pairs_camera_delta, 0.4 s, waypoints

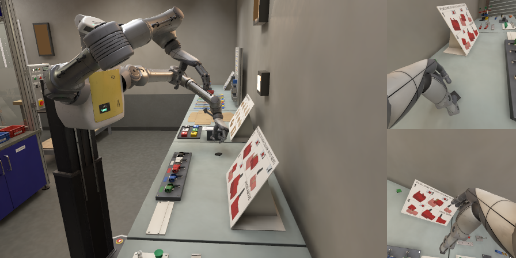R -8 -168 1010, 2 95 30, 95 7 -31, 104, tips 9 -10 133, 25 112 135, 7 113 135, -11 113 131. L 141 78 1565, -30 95 3, -64 -22 73, 21, tips 15 -25 122, 17 -77 123, 7 -47 80, -11 -43 71. Base. Camera 1475, -3 -95 -30

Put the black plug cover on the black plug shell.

R: position x=+0 y=+1 z=-1 rotation rx=+0.0 ry=+0.0 rz=-0.1 | L: position x=+22 y=+21 z=+23 rotation rx=-0.6 ry=-19.5 rz=-6.9 grip=-1 thumb thumb_x=+0 thumb_y=+0 thumb_z=+0 index index_x=+0 index_y=+1 index_z=+1 middle middle_x=+0 middle_y=+0 middle_z=+0 ring ring_x=+0 ring_y=+0 ring_z=+0 | base forward=+0 left=+0 turn_left=+0.0
